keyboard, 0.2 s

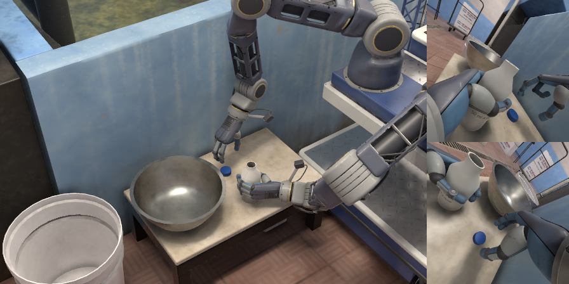R 25 1151 1272, 0 100 0, -71 0 -70, 56, tips 13 5 104, 20 73 106, 5 74 105, -8 34 55. L 71 1159 1185, -61 5 79, 79 2 61, 22, tips 14 -20 102, 17 -59 104, 3 -50 105, -11 -57 102. Camera 1433, -1 66 75, 100 2 0

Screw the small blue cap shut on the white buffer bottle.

R> a5 f17 s6 x1 L> x15 index 0 1 0 middle 0 2 0
